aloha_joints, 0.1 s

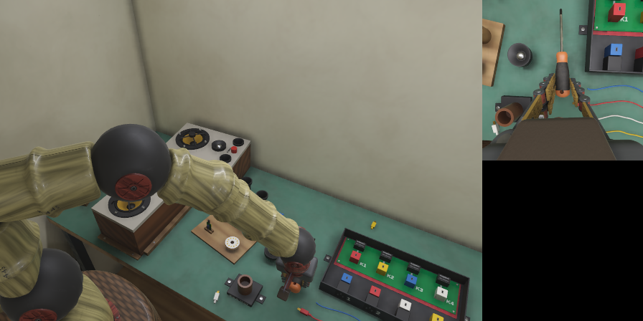R joints 38 -8 84 67 31 28 -76, 499 -276 52, 32 7 -95, 20 -98 0, 32. Torso joints 272. Base. Camera -30 -477 954, 61 45 -65, 59 -81 0
[0.660, -0.143, 1.461, 1.172, 0.548, 0.493, -1.325, 0.24, 0.272, 0.000, 0.000, 0.000]

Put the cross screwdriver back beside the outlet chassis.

[0.658, -0.123, 1.485, 1.151, 0.574, 0.468, -1.354, 0.00, 0.273, 0.000, 0.000, 0.000]
